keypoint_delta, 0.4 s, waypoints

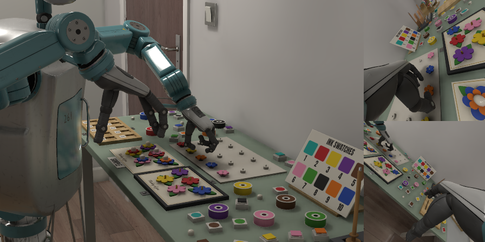R -98 301 993, 0 100 0, 91 0 41, 96, tips 15 -12 123, 21 106 124, 4 106 125. L 56 532 1558, 0 100 0, -83 0 56, 21, tips 16 -22 107, 17 -72 107, 6 -44 74. Base. Camera 564, 0 27 96, 100 0 0

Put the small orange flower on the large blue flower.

R500500500 L503505506497500504503500496t500501500i499500500m500500500
